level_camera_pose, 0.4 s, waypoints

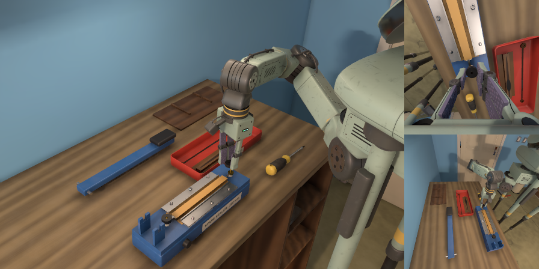R 102 677 856, -1 100 0, -56 -1 83, 22. Base. Camera 793, 2 57 82, 100 -4 0
R526669464499600500444499583022 B500500500

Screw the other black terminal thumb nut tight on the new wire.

R527671464500600501438500579000
